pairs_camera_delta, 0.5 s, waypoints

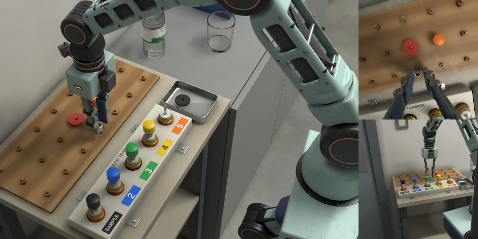R -184 2 1204, -1 65 76, 46 -67 58, 25. Camera 961, 1 -65 -76

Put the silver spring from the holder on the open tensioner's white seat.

position x=+0 y=+5 z=+6 rotation rx=+0.2 ry=+0.5 rz=+0.1 grip=-16
